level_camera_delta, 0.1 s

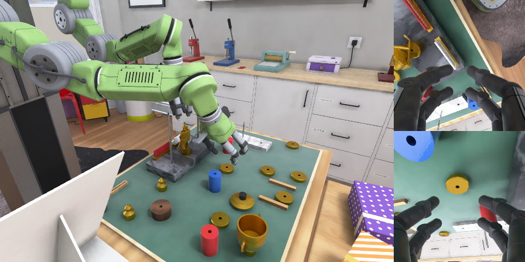R 86 351 573, 36 87 34, -68 -1 74, 54, tips 19 -35 147, 18 35 146, -18 35 147, -18 -35 146. L -56 290 727, 11 99 2, -38 2 93, 18, tips 18 17 146, 18 -17 147, -18 -17 147, -18 17 147. Base. Camera 424, 0 45 90, 100 1 0

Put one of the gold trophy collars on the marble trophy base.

R508511504503497497501t500500500i500500500m500500500r500500500 L532516521502516501500t500500500i500500500m500500500r500500500 B500500500
